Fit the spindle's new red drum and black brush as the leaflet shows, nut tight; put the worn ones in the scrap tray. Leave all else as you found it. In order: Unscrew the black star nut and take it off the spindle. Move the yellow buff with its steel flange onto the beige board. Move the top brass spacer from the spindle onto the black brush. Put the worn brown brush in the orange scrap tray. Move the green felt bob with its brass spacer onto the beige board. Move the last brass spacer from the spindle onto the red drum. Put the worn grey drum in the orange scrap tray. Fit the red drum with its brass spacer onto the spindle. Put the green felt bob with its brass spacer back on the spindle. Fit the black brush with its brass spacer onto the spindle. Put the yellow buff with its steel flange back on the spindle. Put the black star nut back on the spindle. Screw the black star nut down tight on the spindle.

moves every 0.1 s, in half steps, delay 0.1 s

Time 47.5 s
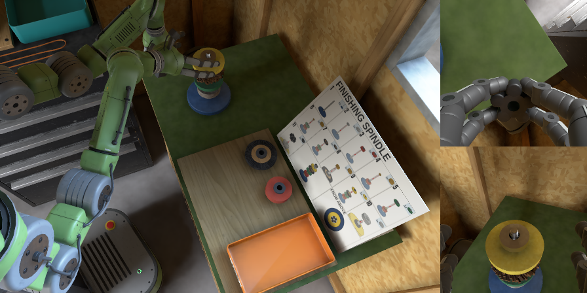C564 R488705421563550559569500427126t518426647i518574647m482574647r482426647e429695312 L454751453500600500405500531010t518513645i518487645m482478647r482522647e402698397

R532548525
R524536519
R516524512
R507510505
Lt500490495i500513495m500529487
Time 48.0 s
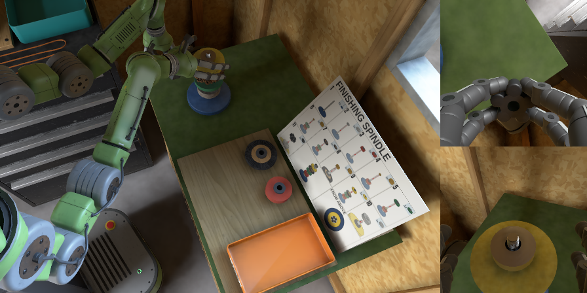C564 R496716428563550559569500427126t518426647i518574647m482574647r482426647e432696318 L454751453500600500405500531010t518513645i518487645m482478647r482522647e401699397

hold
hold
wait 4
R500496496m500497500r500503500
Rm500488503r500512503
Rm500487503r500513503
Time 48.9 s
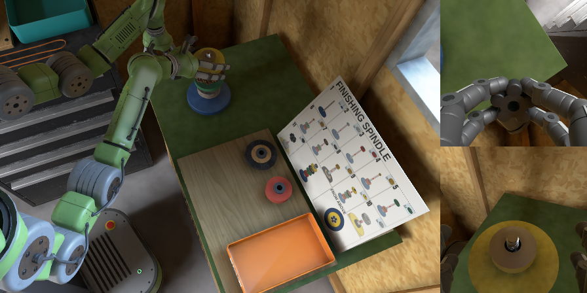C564 R496716428563550560569500427126t518426647i518574647m482570647r482430647e432696318 L454751453500600500405500531010t518513645i518487645m482478647r482522647e402699397

Rm500487503r500513503
Rm500490501r500510501
Rm500492500r500508500
Rm500493500r500507500
Rm500493500r500508500
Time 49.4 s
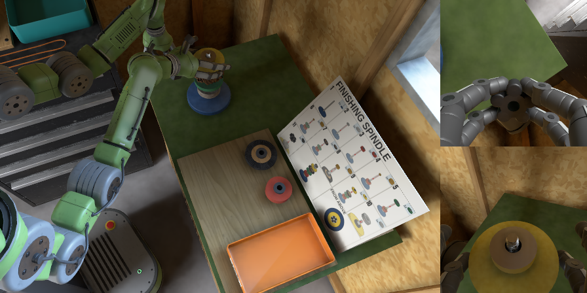C564 R496716428563550559569500427126t518426647i518574647m482555650r482445649e432696318 L454751453500600500405500531010t518513645i518487645m482478647r482522647e402699397

Rm500491500r500510500
Rr500510500
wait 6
R499498494
hold
hold
R497474495
R497450495
R500418496
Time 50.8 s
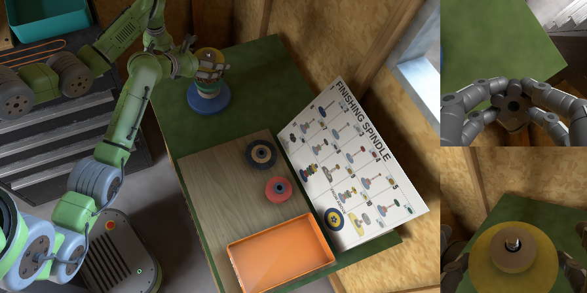C564 R496713428563550560569500427126t518426647i518574647m482554649r482445649e432696318 L454751453500600500405500531010t518513645i518487645m482478647r482522647e401699397

R499406494
R499410487
R500438475
R503474464
R504500461 Lt500490496i500512495m500530486r500473488
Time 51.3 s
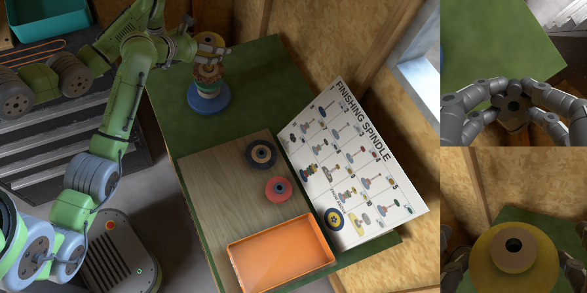C564 R496695425563550560569500427126t518426647i518574647m482554649r482445649e433689319 L454751453500600500405500531010t518513645i518487645m482478647r482522647e401699397

R502508471
hold
hold
hold
hold
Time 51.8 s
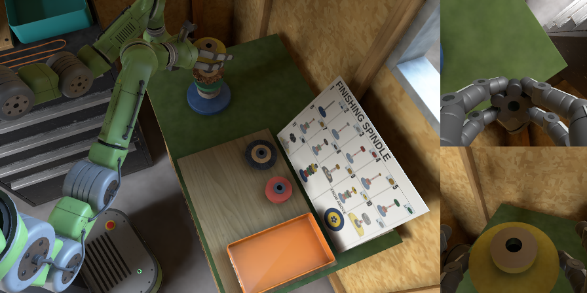C564 R496696421563550560569500427126t518426647i518574647m482554649r482445649e432691315 L454751453500600500405500531010t518513645i518487645m482478647r482523646e402699397

hold
R499498498
hold
hold
R500498496
